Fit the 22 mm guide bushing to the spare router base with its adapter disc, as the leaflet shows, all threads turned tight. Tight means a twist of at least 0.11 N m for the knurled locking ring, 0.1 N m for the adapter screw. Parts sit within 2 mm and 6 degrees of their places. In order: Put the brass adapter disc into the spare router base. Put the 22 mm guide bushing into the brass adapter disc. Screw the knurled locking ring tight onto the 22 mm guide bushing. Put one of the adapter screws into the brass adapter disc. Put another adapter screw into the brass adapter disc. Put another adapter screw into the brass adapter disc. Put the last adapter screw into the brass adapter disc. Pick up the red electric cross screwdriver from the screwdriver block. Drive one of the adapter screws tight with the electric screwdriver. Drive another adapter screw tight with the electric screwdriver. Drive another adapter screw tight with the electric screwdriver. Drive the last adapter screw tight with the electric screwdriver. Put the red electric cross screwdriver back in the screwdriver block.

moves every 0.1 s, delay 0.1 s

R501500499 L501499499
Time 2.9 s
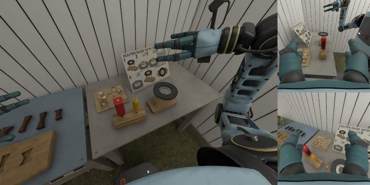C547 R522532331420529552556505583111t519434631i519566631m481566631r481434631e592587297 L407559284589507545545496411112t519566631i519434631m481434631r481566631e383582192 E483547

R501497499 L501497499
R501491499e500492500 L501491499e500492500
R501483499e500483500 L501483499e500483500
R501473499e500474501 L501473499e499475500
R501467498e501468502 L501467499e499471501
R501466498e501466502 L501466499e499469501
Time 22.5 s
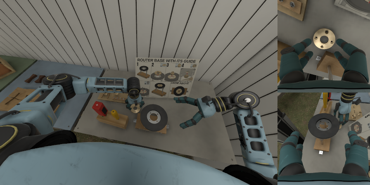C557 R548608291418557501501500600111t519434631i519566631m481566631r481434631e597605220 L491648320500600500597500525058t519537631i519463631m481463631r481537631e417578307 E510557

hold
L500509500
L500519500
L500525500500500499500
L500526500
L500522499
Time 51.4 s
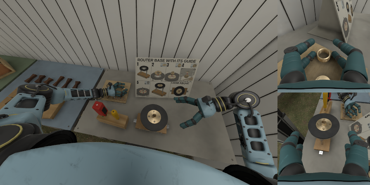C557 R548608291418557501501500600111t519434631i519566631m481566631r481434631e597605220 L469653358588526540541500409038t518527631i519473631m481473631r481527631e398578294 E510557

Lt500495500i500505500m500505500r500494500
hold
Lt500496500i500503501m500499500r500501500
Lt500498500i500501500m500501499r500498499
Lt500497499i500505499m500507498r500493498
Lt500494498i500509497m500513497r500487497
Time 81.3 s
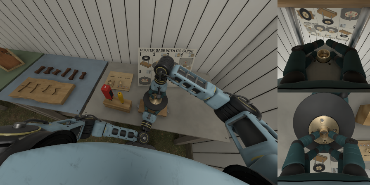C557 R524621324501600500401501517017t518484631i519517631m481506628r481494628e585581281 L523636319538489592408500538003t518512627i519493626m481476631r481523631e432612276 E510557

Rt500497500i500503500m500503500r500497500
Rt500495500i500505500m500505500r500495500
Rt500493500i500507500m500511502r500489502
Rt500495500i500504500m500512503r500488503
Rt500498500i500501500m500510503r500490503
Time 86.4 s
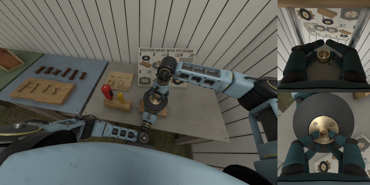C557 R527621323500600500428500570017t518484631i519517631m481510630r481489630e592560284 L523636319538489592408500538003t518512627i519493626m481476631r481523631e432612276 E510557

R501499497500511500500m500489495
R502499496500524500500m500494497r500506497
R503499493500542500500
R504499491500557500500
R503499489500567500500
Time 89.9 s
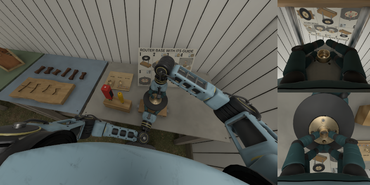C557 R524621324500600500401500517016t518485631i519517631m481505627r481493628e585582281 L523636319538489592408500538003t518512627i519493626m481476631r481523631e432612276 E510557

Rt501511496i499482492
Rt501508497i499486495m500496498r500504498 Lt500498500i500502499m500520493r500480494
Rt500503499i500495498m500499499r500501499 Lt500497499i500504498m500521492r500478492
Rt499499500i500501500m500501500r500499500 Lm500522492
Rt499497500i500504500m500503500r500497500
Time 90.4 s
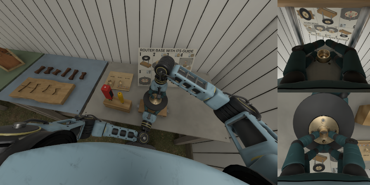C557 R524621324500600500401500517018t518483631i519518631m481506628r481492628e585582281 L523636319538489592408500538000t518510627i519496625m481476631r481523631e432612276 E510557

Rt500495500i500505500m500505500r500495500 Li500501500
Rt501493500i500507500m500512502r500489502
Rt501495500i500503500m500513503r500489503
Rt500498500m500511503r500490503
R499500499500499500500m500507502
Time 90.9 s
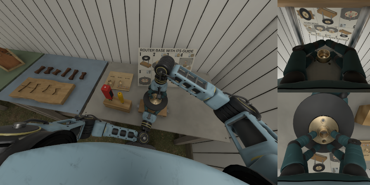C557 R524621324500600500401500517031t518476631i519524631m481519630r481481630e585582281 L523636319538489592408500538000t518510627i519496625m481476631r481523631e432612276 E510557

R498499499500489500500m500504501r500496501
R496499499500476500500 L500499499
R493498498500458500500
R491499497500443500500m500501500
R490499496501433500500
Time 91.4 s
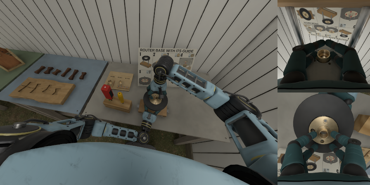C557 R522621324500600500402500481031t518477631i519524631m481522631r481477631e584580282 L523636319538489592408500538000t518510627i519496625m481476631r481523631e432612276 E510557

R490499494501428500500
R491499492501427500500
R492500490500426500500
R494499488500426500500
R496500487500426500500
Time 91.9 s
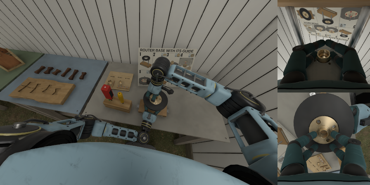C557 R519621321500600501461501408031t518477631i519524631m481523631r481477631e585575284 L523636319538489592408500538000t518510627i519496625m481476631r481523631e432612276 E510557

R499499487500426500500
R501499487500425500500
R504499488500425500500
R506500489500425500500
R508500490500426500500
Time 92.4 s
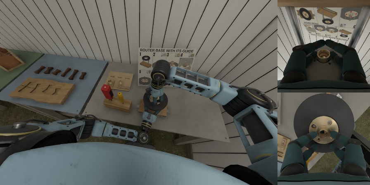C557 R519621317500600501557501418031t518477631i519524631m481523631r481477631e588571284 L523636319538489592408500538000t518510627i519496625m481476631r481523631e432612276 E510557

R510500492500426500500
R510499494500426500500
R511499496500426500500
R511500499500426500500
R511499501500426500500
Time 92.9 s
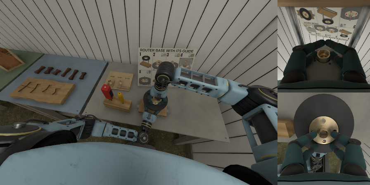C557 R524621315499600500600501503031t518477631i519524631m481523631r481477631e593567282 L523636319538489592408500538000t518510627i519496625m481476631r481523631e432612276 E510557

R511500503500425500500
R510499505500425500500
R508499507500425500500
R506500508500426500500
R504499510500426500500
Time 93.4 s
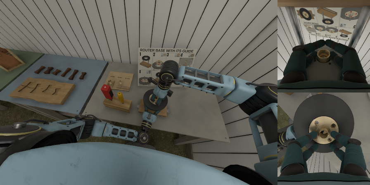C557 R527621317500600499551501586031t518477631i519524631m481523631r481477631e595563282 L523636319538489592408500538000t518510627i519496625m481476631r481523631e432612276 E510557

R502500510500426500500
R500499511500425500500
R498500511501427500500
R496500509501433500500
R495501507501443500500
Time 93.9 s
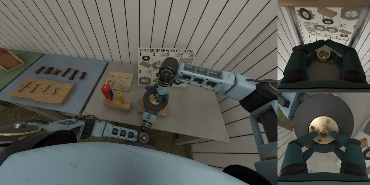C557 R528621322500600499457501590031t518477631i519524631m481523631r481477631e593561283 L523636319538489592408500538000t518510627i519496625m481476631r481523631e432612276 E510557

R496500504500461500500
hold
hold
hold
hold
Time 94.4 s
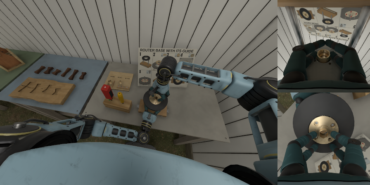C557 R527621323500600499429501570031t518477631i519524631m481523631r481477631e592560284 L523636319538489592408500538000t518510627i519496625m481476631r481523631e432612276 E510557

hold
Rt500507500i500493500m500494500r500506500
Rt500502499i500496499m500498499r500503499
Rt500506498i500491497m500492498r500508498
Rt500505500i500494500m500495500r500505500
Rt500504501i500496501m500497501r500503501
Rt500498501i500502501m500498501r500502501
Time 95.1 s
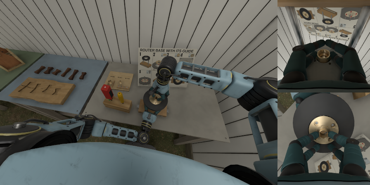C557 R527621323500600499429501570019t518482631i519517631m481516630r481484630e592560284 L523636319538489592408500538000t518510627i519496625m481476631r481523631e432612276 E510557

Rt501500499i500499499
Rt501506498i500492497m500495498r500506498
Rt500511497i500485495m500489496r500511496
Rt500512496i500482493m500486494r500514494
R500499499500502500500
R501500497500511500500t500511496
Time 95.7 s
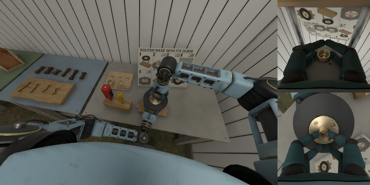C557 R527621323500600499429501570016t519484631i519516631m481507628r481494628e592560284 L523636319538489592408500538000t518510627i519496625m481476631r481523631e432612276 E510557

R502500496500524500500
R503500493500542500500
R503499491500557500500
R503499489500567500500
R501499488500572500500
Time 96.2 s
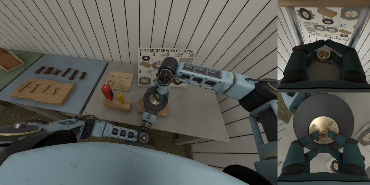C557 R528621321500600499467501594016t518484631i519516631m481506627r481494628e594562283 L523636319538489592408500538000t518510627i519496625m481476631r481523631e432612276 E510557

R499500487500574500500
R497500487500574500500
R494500488500574500500
R492499490500574500500
R490499492500575500500
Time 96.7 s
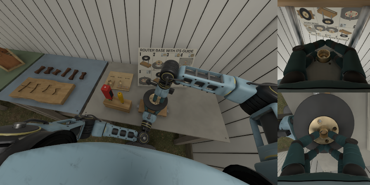C557 R527621317499600500560501580016t518484631i519516631m481506627r481494628e595565282 L523636319538489592408500538000t518510627i519496625m481476631r481523631e432612276 E510557

R489499494500575500500
R488500496499575500500
R488499498500575500500
R488500500500575500500
R488499502500575500500
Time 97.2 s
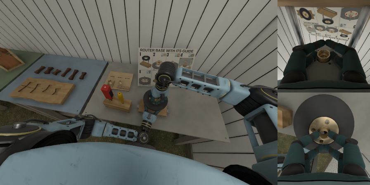C557 R523621315499600500600501492016t518484631i519517631m481506627r481494628e592568283 L523636319538489592408500538000t518510627i519496625m481476631r481523631e432612276 E510557

R489499504500574500500
R490500506500574500500
R492500508500574500500
R494500509500575500500
R496500510500575500500
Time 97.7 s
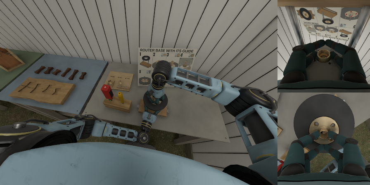C557 R519621318500600500547500412016t518484631i519517631m481506627r481494628e587572284 L523636319538489592408500538000t518510627i519496625m481476631r481524631e432612276 E510557

R498499511500575500500
R501500511500574500500
R504500510500574500500
R506500509500574500500
R508500508500575500500
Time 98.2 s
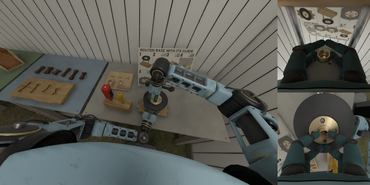C557 R519621322500600500451500413016t518484631i519517631m481506627r481494628e585576284 L523636319538489592408500538000t518510627i519496625m481476631r481524631e432612276 E510557

R509499506500575500500
R510500504500574499500
R510500501500567499500
R509500500500557500500
R506503498500538500500
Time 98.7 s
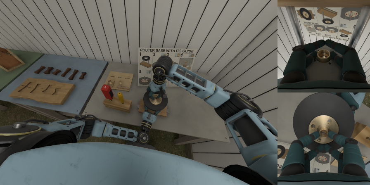C557 R523621324500600500400500492016t518484631i519516631m481506627r481494628e585580281 L523636319538489592408500538000t518510627i519496625m481476631r481523631e432612276 E510557

R503505498500521500500
R501505498
R500504498
hold
hold
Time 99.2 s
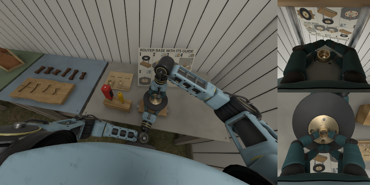C557 R524622325500600500402500517016t518484631i519516631m481506627r481494628e585581281 L523636319538489592408500538000t518510627i519496625m481476631r481523631e432612276 E510557

Lt500495498i500507496m500528488r500471488
Lt500488494i500517489m500538480r500462480
Lt500488494i500517489m500539479r500460479
L500500500500498500500t500494497i500509495m500532485r500467485
L500500499500494500500t500501500i500499500m500523491r500476491
L501500499500489500500t500507503i500490504m500513496r500486496
L501500499499484500500t500512504i500483506m500504499r500495499
L502500499499482500500t500506502i500491503m500511497r500488496
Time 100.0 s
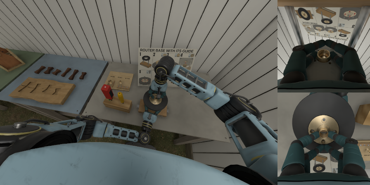C557 R524622325500600500402500517016t518484631i519516631m481506627r481494628e585581281 L523636319532489594405500532003t518512628i519493626m481476631r481524631e436614274 E510557

L502500499499481500500t500492497i500511495m500527490r500473489
L502500498500482501500t500479490i500528483m500540479r500460478
L501500498500485500500i500527484m500540479r500460478
L500500498500488500500t500489494i500516489
L500500498500492500500t500496498i500507496m500531486r500467484
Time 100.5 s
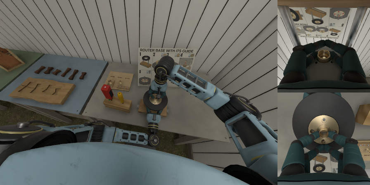C557 R524622325500600500402500517016t518484631i519516631m481506627r481494628e585581281 L523636319510490599401500510000t518508626i519498623m481478630r481523631e447616268 E510557

Lt500502501i500499501m500523492r500475491
Lt500508503i500490504m500513496r500485495
Lt500513504i500481506m500503499r500495498
Lt500507502i500490503m500510497r500487496
Lt500492497i500510495m500526490r500472489
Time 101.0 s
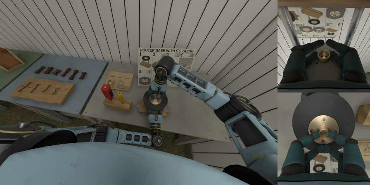C557 R524622325500600500402500517016t518484631i519516631m481506627r481494628e585581281 L523636319505490599400500505015t518518629i519487628m481476630r481525631e449616267 E510557

Lt500479490i500529483m500539480r500459478
Rt501511496i499482493m500493497r500507497 Lt500482492i500525486m500537482r500462480
Lt500501500i500501499m500522492r500477491
Lt500518505i500478507m500501499r500498498
Lt500524506i500469509m500492501r500508500
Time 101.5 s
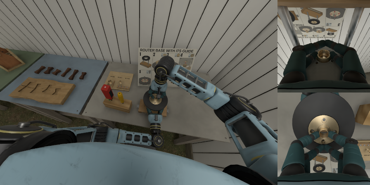C557 R524622325500600500402500517016t518484631i519516631m481506627r481494628e585581281 L523636319505490599400500505000t518510626i519497623m481477630r481524631e449616267 E510557

Lm500491501r500508500
Li500484503m500491501r500508500
Lt500503500m500496500r500504500
Li500498500m500499500r500501500
R499502498 Lm500501500
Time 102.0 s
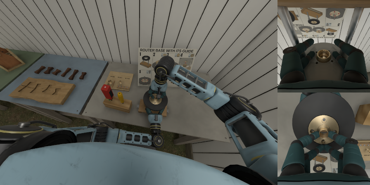C557 R524622325500600500402500517016t519484631i519516631m481506628r481494628e585581281 L523636319505490599400500505048t518532631i519468631m481468631r481532631e449616267 E510557

R499499498 Lt500499500
R499497498500496500500 Li500501500
R497497498501487500500
R495498498501475500500t500512496i499481493 L499499499
R493498498501461500500
R491498497500451500500i499480492
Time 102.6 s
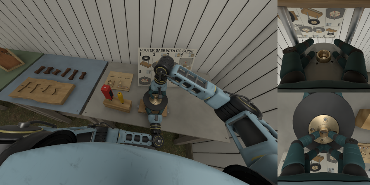C557 R523621324500600500400500497016t519485631i519517631m481506628r481494628e585580281 L523636318505490599400500505047t518532631i519469631m481469631r481532631e449616267 E510557

R491499495500444500500t500511496i499481492
R491499494500444499500
R493499494500449500500
R495499494500460500500
R497499495500474500500
